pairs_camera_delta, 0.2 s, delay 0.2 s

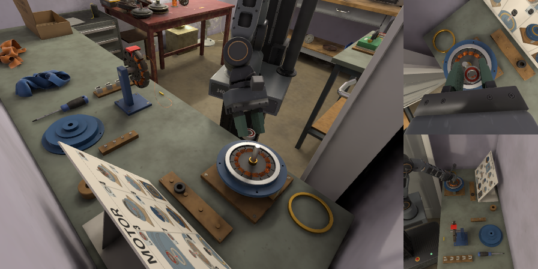R 122 -10 550, 18 98 0, -95 17 -26, 34. Base. Camera 547, 5 -73 -68

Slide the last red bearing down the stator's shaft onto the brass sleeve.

position x=+16 y=-2 z=+14 rotation rx=+0.2 ry=+0.0 rz=-0.3 grip=-34 | base forward=+0 left=+0 turn_left=+0.0
